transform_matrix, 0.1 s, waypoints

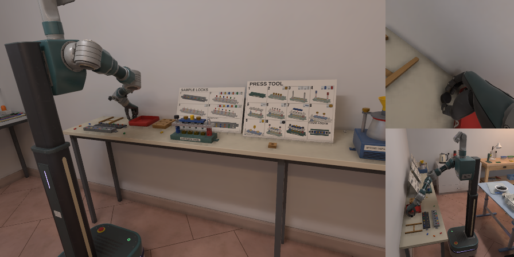R 622 158 21, 0 0 -100, 100 0 0, 30, tips 15 23 124, 24 69 125, 6 68 125, -10 40 66, -22 39 59. Base. Camera -671 -995 457, 85 43 -31, 43 -90 -8
matrix: -0.002 1.000 0.001 0.622 1.000 0.002 -0.004 0.158 -0.004 0.001 -1.000 0.021; gripper: 0.030; thumb: 0.015 0.023 0.124; index: 0.024 0.069 0.125; middle: 0.006 0.068 0.125; ring: -0.010 0.040 0.066; little: -0.022 0.039 0.059
base: 0.000 0.000 0.000

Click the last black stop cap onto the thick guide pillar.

matrix: -0.002 1.000 0.001 0.622 1.000 0.002 -0.003 0.158 -0.003 0.001 -1.000 0.018; gripper: 0.025; thumb: 0.015 0.026 0.124; index: 0.024 0.065 0.125; middle: 0.006 0.065 0.125; ring: -0.010 0.039 0.066; little: -0.021 0.039 0.059
